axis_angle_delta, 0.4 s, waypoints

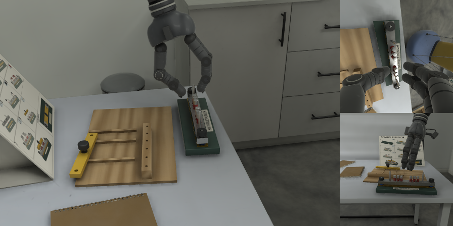R 718 -5 113, -35 10 -93, -93 -16 33, 28, tips 0 -26 177, 15 25 179, -15 24 178. Camera 504 907 553, 25 -84 -48, -96 -26 -3

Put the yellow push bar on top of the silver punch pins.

position: 10.7 10.7 0.6; rotation: -0.28 -0.95 0.14 10.8; gripper: 2.8; thumb: 0.0 0.0 0.0; index: 0.0 0.0 0.0; middle: 0.0 0.0 0.0
